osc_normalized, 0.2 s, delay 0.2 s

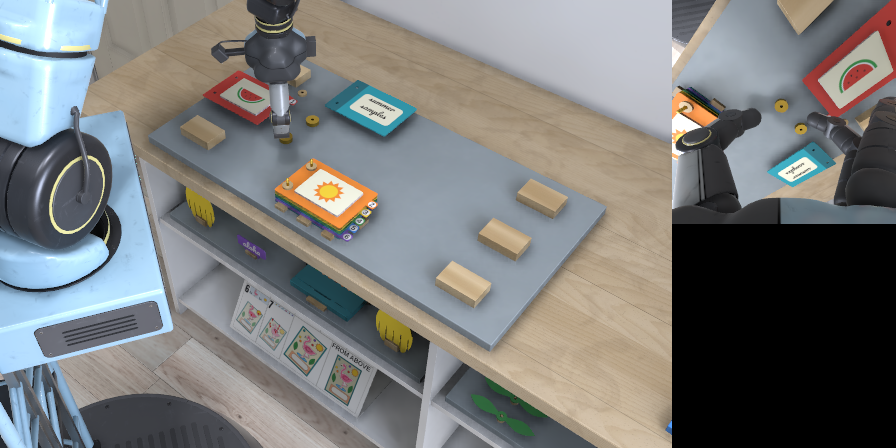R 431 352 85, 1 6 -100, 21 98 6, 61, tips 0 -42 168, 30 121 160, 0 42 170, -30 124 157. Camera 183 -741 973, 21 66 -72, 95 -31 0

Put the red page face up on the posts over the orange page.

[-0.045, 0.207, -0.004, -0.007, -0.009, -0.354, 0.20, 0.000, 0.009, -0.004, 0.000, -0.008, 0.007, 0.000, 0.000, 0.000, 0.000, 0.000, 0.000]
